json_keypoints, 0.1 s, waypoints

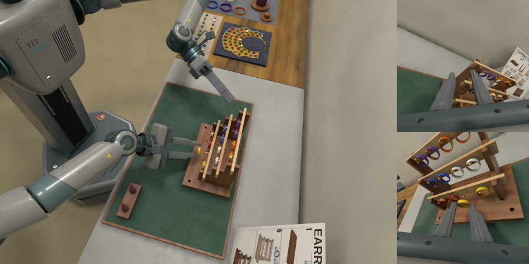R 684 -32 88, 60 58 -55, 16 -76 -63, 30. L 716 150 186, 88 -22 -42, 15 -71 68, 35. Base. Camera 826 -407 828, -19 50 -84, 89 45 7
{"right": {"points": [611.3, -101.5, 153.5, 679.8, -13.0, 103.5, 687.7, -50.8, 72.2]}, "left": {"points": [610.5, 175.6, 236.2, 720.4, 130.1, 204.6, 712.2, 169.4, 167.1]}, "base": [0.0, 0.0, 0.000]}

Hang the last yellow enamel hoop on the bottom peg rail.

{"right": {"points": [618.8, -100.2, 153.5, 688.3, -15.7, 100.3, 694.5, -46.1, 75.1]}, "left": {"points": [610.9, 175.8, 236.3, 720.8, 130.3, 204.4, 712.4, 169.5, 166.8]}, "base": [0.2, -0.6, 0.000]}
